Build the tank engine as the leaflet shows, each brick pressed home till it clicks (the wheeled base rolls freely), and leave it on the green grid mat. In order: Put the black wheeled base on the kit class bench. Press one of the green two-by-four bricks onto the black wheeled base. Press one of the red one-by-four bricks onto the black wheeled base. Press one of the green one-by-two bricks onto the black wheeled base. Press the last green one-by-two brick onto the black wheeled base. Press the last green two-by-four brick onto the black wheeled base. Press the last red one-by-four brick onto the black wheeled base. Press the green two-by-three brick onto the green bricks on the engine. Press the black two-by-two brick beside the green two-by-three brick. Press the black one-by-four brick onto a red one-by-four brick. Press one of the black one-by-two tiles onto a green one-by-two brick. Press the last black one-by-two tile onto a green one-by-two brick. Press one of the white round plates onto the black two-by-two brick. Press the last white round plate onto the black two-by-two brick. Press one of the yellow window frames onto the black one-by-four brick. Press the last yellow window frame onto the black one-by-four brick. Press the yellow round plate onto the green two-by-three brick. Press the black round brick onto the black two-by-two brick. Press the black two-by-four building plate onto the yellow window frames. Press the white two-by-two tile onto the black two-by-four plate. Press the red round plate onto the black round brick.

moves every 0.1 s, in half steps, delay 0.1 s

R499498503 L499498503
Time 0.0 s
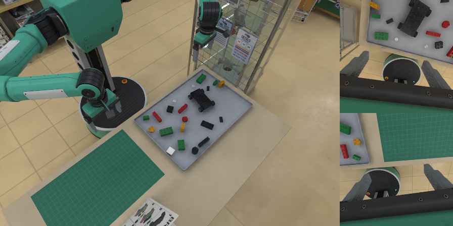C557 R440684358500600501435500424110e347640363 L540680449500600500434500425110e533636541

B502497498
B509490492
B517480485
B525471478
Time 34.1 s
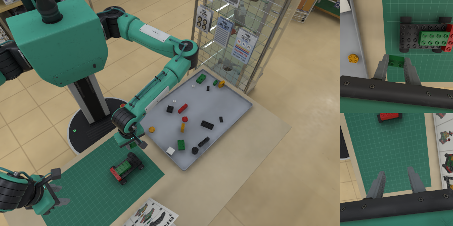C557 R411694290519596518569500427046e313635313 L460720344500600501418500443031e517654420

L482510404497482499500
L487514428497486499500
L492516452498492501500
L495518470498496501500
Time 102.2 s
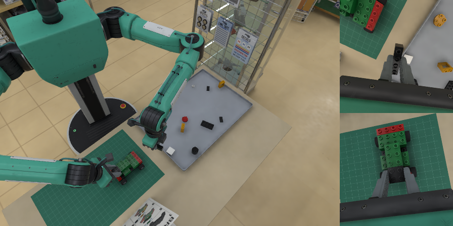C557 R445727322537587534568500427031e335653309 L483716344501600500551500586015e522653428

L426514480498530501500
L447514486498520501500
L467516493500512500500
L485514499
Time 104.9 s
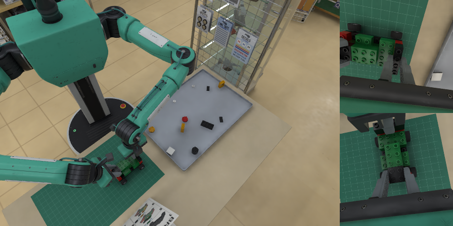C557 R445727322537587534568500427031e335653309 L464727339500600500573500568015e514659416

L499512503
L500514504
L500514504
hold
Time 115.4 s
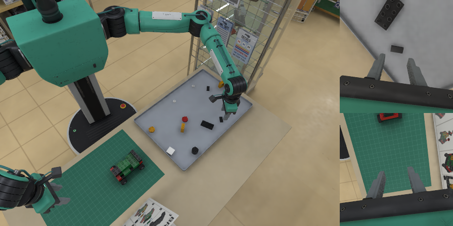C557 R412693290519597517568500427046e313634313 L570730395500600500497500600046e536659481

R498498501
hold
L499504503
L499520503
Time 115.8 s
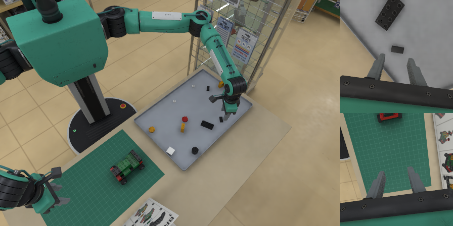C557 R412693290519597517568500427046e313634313 L570730395500600499497501600046e536659480

L497536503
L496546501500498500500
L499542503
L499526503
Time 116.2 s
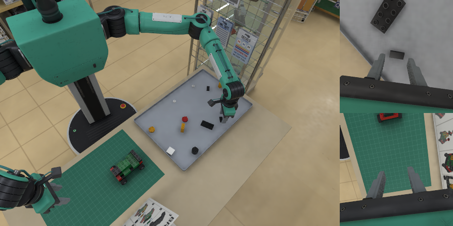C557 R412693290519597517568500427046e313634313 L569739395500600500497500600046e536662480

L498512501500500500460
R496498501 L498502501500500500460
L498498501500500500460
hold
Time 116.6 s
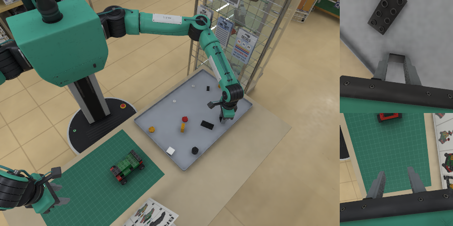C557 R412693290519597517568500427046e313634313 L570742395499600500497500600031e536664479

L498488501e501490491
L498468501499502498500
L480446488499506498500
L448430471500512500500
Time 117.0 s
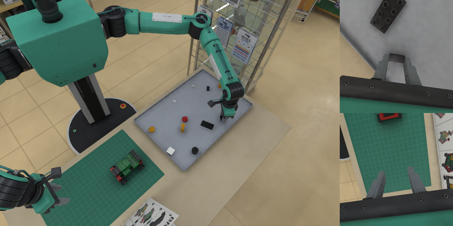C557 R412693290519597517568500427046e313633313 L569737395500600500498500600031e536661479

L421430451500516500500
L403444439502520499500e501480459
L393460434503522501500e497482443
L390468431501522502500e495486438
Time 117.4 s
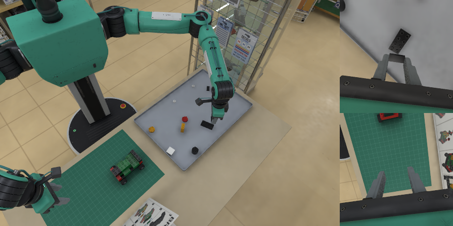C557 R411693290519597517568500427046e313634313 L551724383501600500511500599031e536657476

L389474430498524501500
L389478430500526500500
L389482430500526500500
L387488430500526500500e480494416
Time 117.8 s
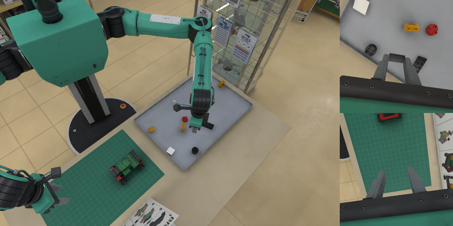C557 R411693290519597517568500427046e313634313 L527719367500600500529500596031e534655462

L387490430498528501500e475490413
L387490430498528501500
L390492431501526502500
L390494431500526500500
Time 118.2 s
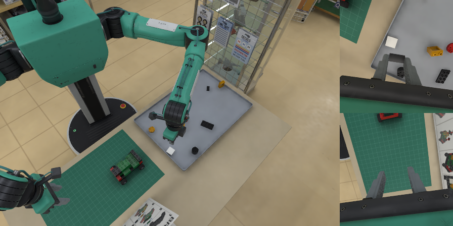C557 R411693290519597517568500427046e313634313 L503717351500600500549500587031e529653443

L390498431500524500500e450500404
Re507498497 L389500430498524501500e441500405
L390504431498522501500e434502408
L395508436500520500500
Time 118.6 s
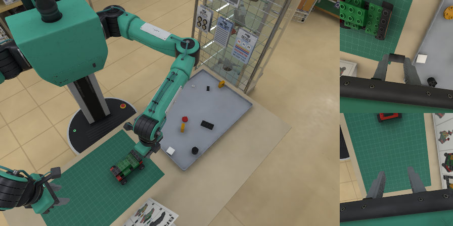C557 R411694290519597517568500427046e313633313 L478718335500600500564500577031e518653422

L409504443498516501500
L425508456498512501500
L445512470498508501500
L464514480498506501500
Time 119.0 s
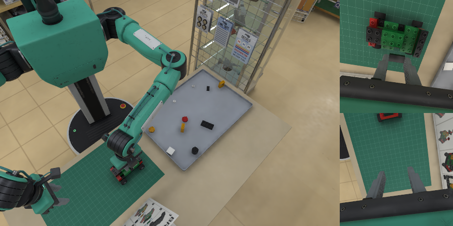C557 R411693290519597517568500427046e313634313 L459720323500600501572500569031e504655406

L480514488
L492510497
L498506501
hold
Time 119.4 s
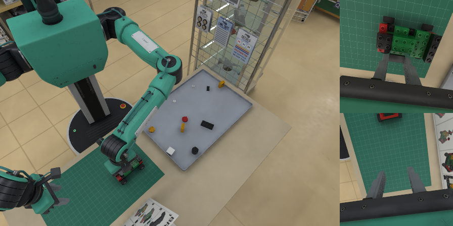C557 R411693290519597517568500427046e313634313 L456722321500600500574500568031e500658402

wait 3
L501498504
L504498505
hold
hold
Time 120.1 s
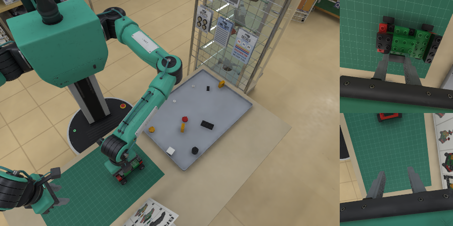C557 R411693290519597517568500427046e313634313 L456723321500600500574500568031e500658402

L500500504
Le497494497
hold
hold
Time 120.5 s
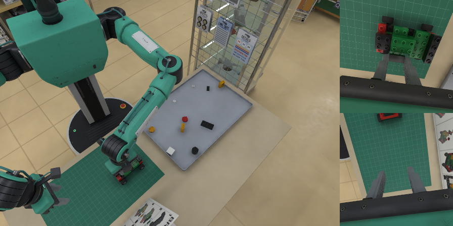C557 R411693290519597517568500427046e313634313 L456723321500600500574500568031e500657402

hold
L501496502
hold
hold
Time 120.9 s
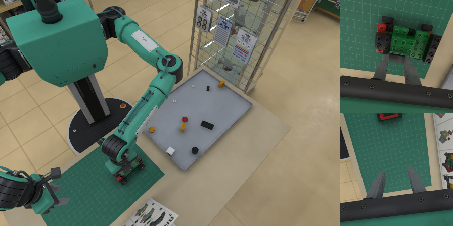C557 R411693290519597517568500427046e313634313 L456723321500600500574500568031e500657402

hold
L501506502
L501512504
L500518504
L499518503
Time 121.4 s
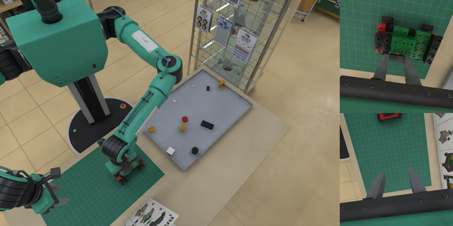C557 R411693290519597517568500427046e313634313 L456724321500600500574500568031e500658402

L499516503
L500512504
L500508504
L501506504
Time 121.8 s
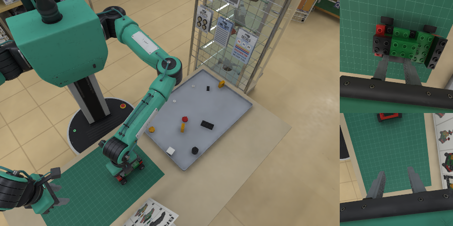C557 R411693290519597517568500427046e313634313 L456728321500600500574500568031e500660402

L501506504
L501508502
L501510502
L501510502
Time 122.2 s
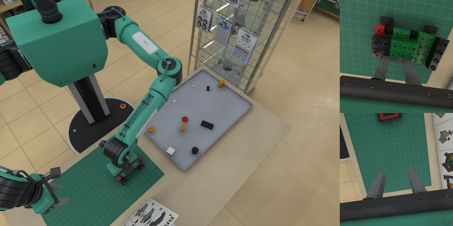C557 R411693290519597517568500427046e313634313 L456730321500600500574500568031e500661402

L501508504
L501508504
L501504504
L501500504
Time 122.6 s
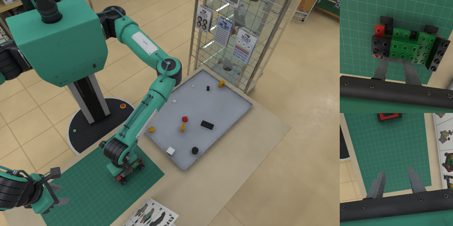C557 R411693290519597517568500427046e313634313 L456730321500600500574500568031e500661402

hold
hold
hold
L501500502500500500510
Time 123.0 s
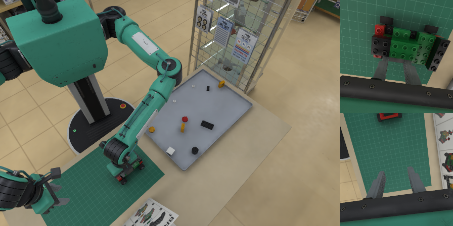C557 R411693290519597517568500427046e313634313 L456730321500600500574500568031e500661402

L501500502500500500507
hold
hold
L500496504
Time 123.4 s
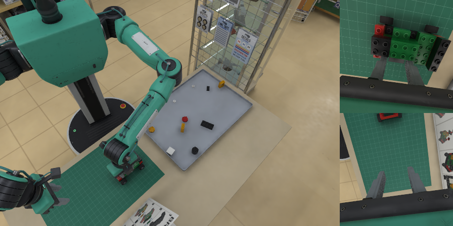C557 R411693290519597517568500427046e313634313 L456730321500600500574500568038e500661402

hold
L501480502
L501452502
L511434517500498500500
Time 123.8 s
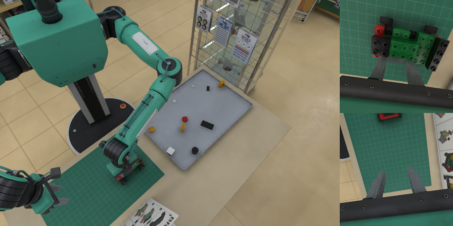C557 R411693290519597517568500427046e313634313 L456729321500600500574500568038e500661402

Re504502499 L532430543500496500500e536460533
L555442569500492500500e559462558
L572466592500488500500e575482582
L581488604500486500508e578496596
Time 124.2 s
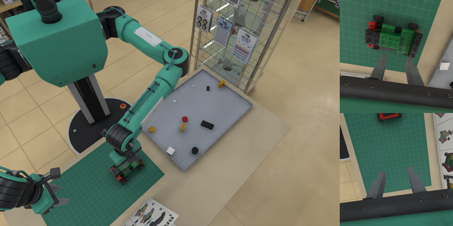C557 R411693290519597517568500427046e313634313 L462715329500600500571500570038e508652410

L584494607500486500500e573496605
L583496607502484499500e562496605
L583498607503484501500e556502611
L583498607503484501500e550506618
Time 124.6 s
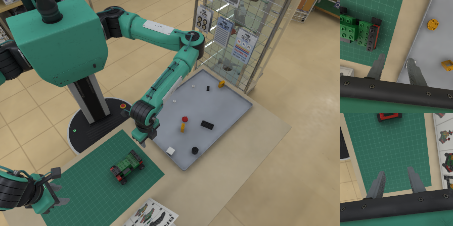C557 R411694290519597517568500427046e313634313 L480713352500600499563500578046e525651433

L584500607502482499500e539502618
L584504607502482499500e531506619
L582502605500482500500e523506626
L583504607500480500500e513506622
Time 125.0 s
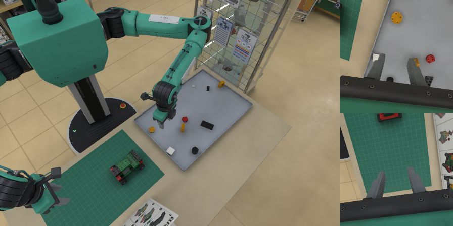C557 R411693290519597517568500427046e313634313 L498713375500600500552500585046e534652460

L583508607503480501500e505510623
L582506605502482499500
L581508604502482499500
L581508604500482500500
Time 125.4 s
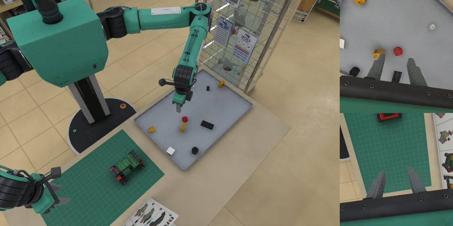C557 R411693290519597517568500427046e313635313 L516715398500600500539500592046e535653489

L581512604500484500500e476508608
L579514604502484499500e471504595
L579518602502484499500
L578524601500484500500
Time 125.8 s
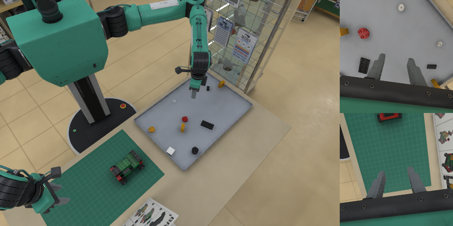C557 R412693290519597517568500427046e313634313 L534717421500600500527500596046e530655514

L578528601500486500500
L566534588501490497500
L549538565501492497500
L530534540
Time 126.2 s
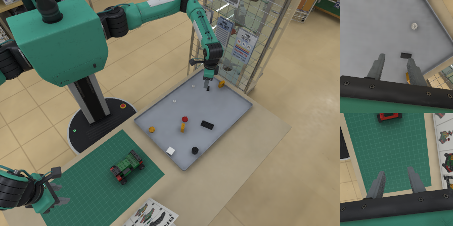C557 R412693290519597517568500427046e313634313 L551724442500600500517500599046e522658530

L514524518500498500500
L502512506
L498502501
hold
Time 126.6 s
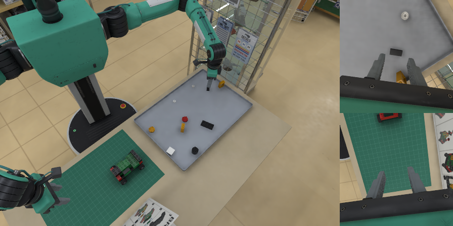C557 R412693290519597517568500427046e313634313 L555730448499600500515500599046e520658532

hold
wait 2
L495496498
hold
L497498499
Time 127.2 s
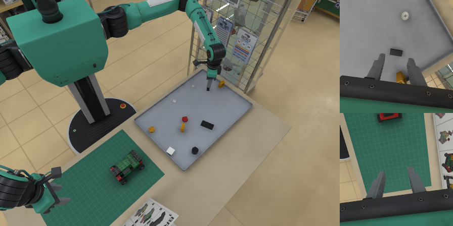C557 R412693290519597517568500427046e313634313 L555730447500600500515500599046e521658532

hold
hold
L498510501
L499526503
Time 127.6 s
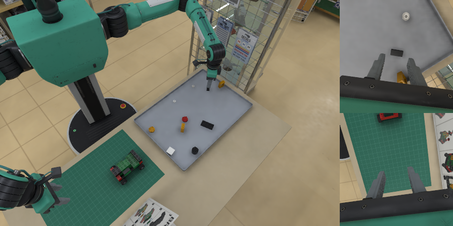C557 R412693290519597517568500427046e313634313 L555731447500600500515500599046e521658532

L499542503
L499548503
L498536501500498500500
L498518501500498500460
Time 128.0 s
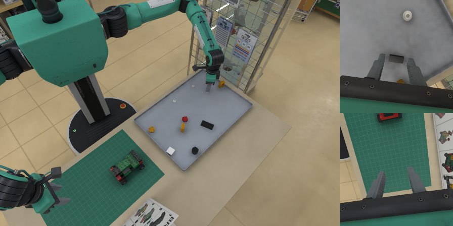C557 R412693290519597517568500427046e313634313 L555740448499600500515500599046e522658530

L498506501499500498460
L496500501499500498460
hold
L498494501
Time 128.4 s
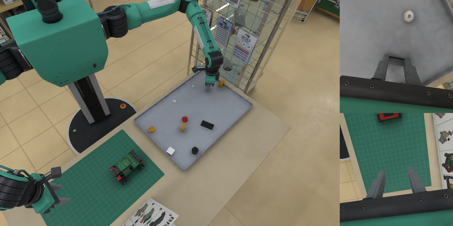C557 R412693290519597517568500427046e313634313 L555742447500600500514500599031e522659530

L499478503
L497458499
L487428490500502500500
L473408476502506499500
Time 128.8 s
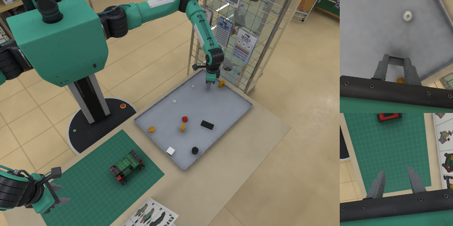C557 R412693290519597517568500427046e313634313 L555735447500600500514500599031e521658531

L447422446502508499500
L421450419501512502500
Re506502498 L410472406501514502500e537490430
L407480405500514500500
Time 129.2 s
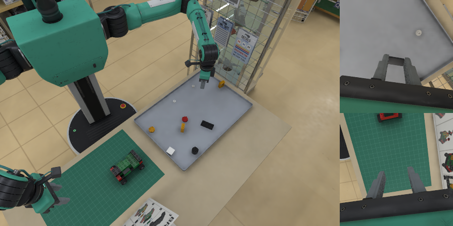C557 R411693290519597517568500427046e313634313 L542721434500600500521500598031e524658526

L407482405500516500500
L405488406498518501500
L407488405498518501500e529488392
L407490405500518500500
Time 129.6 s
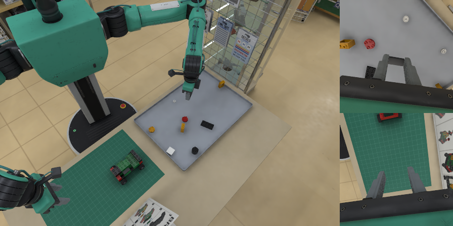C557 R412693290519597517568500427046e313634313 L522718412500600500533500594031e532656507

L407490405500518500500
L407494405498518501500
L407494405498518501500e500494367
Re506502498 L407496405500520500500e491490366
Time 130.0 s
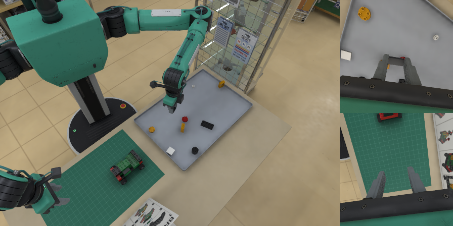C557 R411693290519597517568500427046e313634313 L502717391500600500546500589031e536654480

L409498404498520501500e481496368
L408500407498518501500e472504373
L408496407498518501500e461500372
L408500407498518501500e451500373
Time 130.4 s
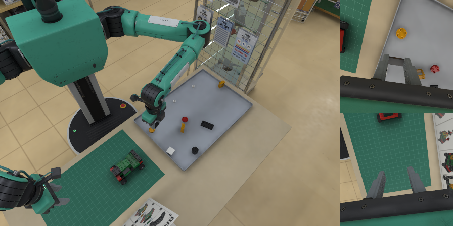C557 R411693290519597517568500427046e313634313 L482717370500600500559500581031e532652451

L408502407498516501500
L410502406498514501500
L413506409498514501500
L418508416498514501500e429510405
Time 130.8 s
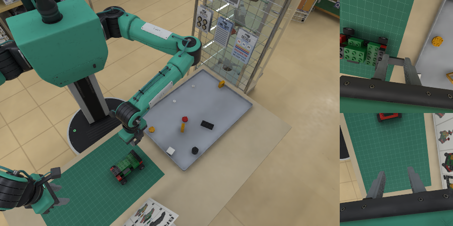C557 R411693290519597517568500427046e313634313 L462717348500600500568500573031e520653425

L433510432498510501500e436508424
L449512447498506501500e448508445
L466514462498504501500
L478514476
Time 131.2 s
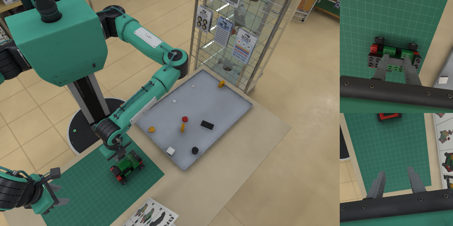C557 R411693290519597517568500427046e313634313 L448720334500600500573500568031e506655408

L490510491
L497508499
hold
hold
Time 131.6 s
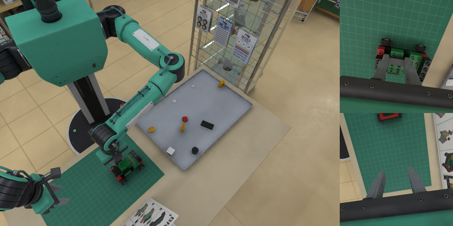C557 R411693290519597517568500427046e313634313 L446723331500600500573500568031e502657404

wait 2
L501498504
L502498506
L502498506
hold
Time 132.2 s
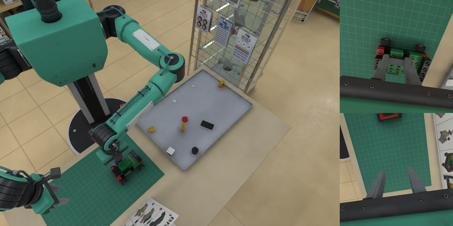C557 R411693290519597517568500427046e313634313 L446723331500600500573500568031e502657404

hold
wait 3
L501506504500502500500
L501512504
L501518502
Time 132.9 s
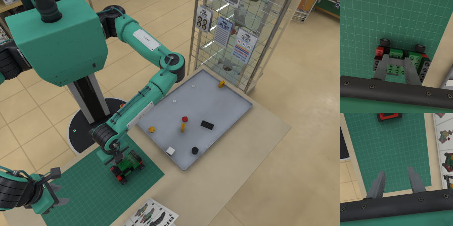C557 R411693290519597517568500427046e313634313 L446724332500600500574500567031e503657405

L500520500
L501516502
L501512502
L501508502
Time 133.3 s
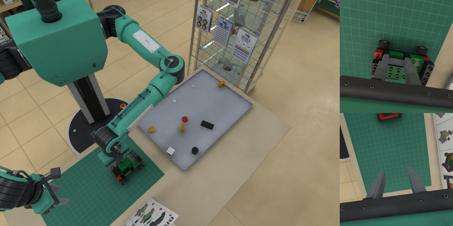C557 R411693290519597517568500427046e313634313 L447728331500600500574500567031e502659404

L501506502
L501506502
L501506504
L501510504
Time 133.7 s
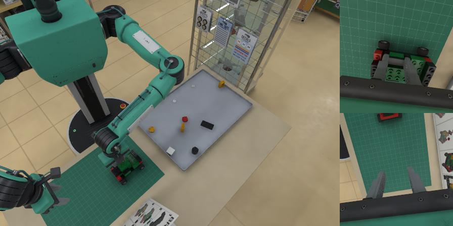C557 R411693290519597517568500427046e313634313 L446729331500600500574500567031e502661404

L501512504
hold
L501508504
L501504504
